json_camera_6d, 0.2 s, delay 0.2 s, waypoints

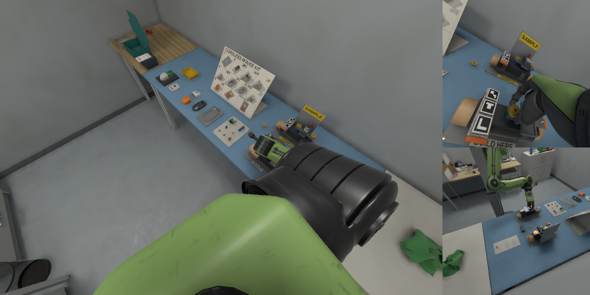R 252 29 753, 2 47 88, 88 -43 21, 4, tips 2 34 124, 26 61 126, 7 45 70, -10 42 62. Base. Camera 809, 0 -48 -88
{"arm": {"position": [0.252, 0.029, 0.753], "rotation": [-0.475, -0.772, 0.423, 0.880, -0.429, 0.205], "gripper": 0.004, "thumb": [0.002, 0.034, 0.124], "index": [0.026, 0.061, 0.126], "middle": [0.007, 0.045, 0.070], "ring": [-0.010, 0.042, 0.062]}, "base": [0.000, 0.000, 0.000]}

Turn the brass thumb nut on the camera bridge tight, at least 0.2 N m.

{"arm": {"position": [0.251, 0.029, 0.753], "rotation": [-0.475, -0.771, 0.424, 0.880, -0.428, 0.207], "gripper": 0.000, "thumb": [0.016, 0.046, 0.120], "index": [0.020, 0.049, 0.121], "middle": [0.007, 0.045, 0.069], "ring": [-0.010, 0.042, 0.062]}, "base": [0.000, 0.000, 0.000]}
